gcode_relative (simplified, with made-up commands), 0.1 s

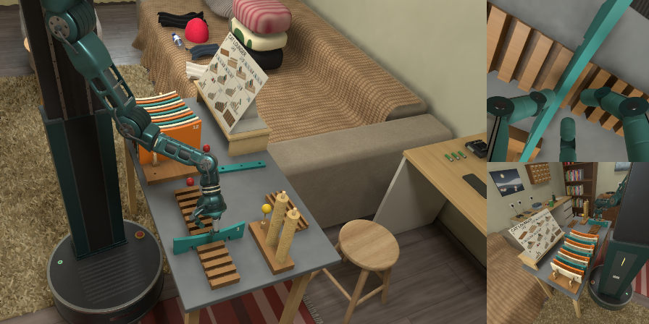R 449 280 866, 0 0 -100, -99 13 0, 34, tips 0 -25 153, 22 12 152, -22 12 152. Base. Camera 1263 -206 2014, -61 44 -66, 50 86 11

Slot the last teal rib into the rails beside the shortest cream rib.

G91 G1 X-0.1 Y0.3 Z-3.0 A0.0 B-0.1 C0.4 S33.8
